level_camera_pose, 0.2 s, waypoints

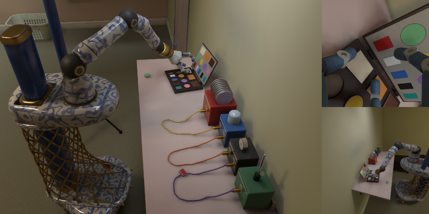R 168 942 1520, 75 63 20, 54 -40 -74, 66, tips 0 -42 147, 35 20 147, -36 20 147. Base. Camera 1002, 0 65 76, 100 0 0
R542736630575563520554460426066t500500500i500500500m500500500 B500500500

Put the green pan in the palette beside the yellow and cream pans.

R533732629574562526559460429057t500506500i496498500m505498500 B500501500
